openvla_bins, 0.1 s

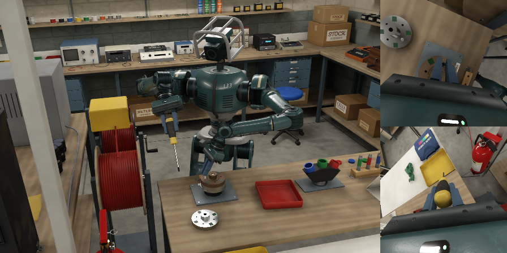R -70 12 1331, 18 94 -29, -95 24 19, 29. L 65 202 1583, -39 89 24, -33 -37 87, 10. Base. Camera 962, -3 -91 -42

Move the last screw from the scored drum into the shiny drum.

128 128 128 128 128 128 0 127 125 118 128 120 124 0 128 128 128
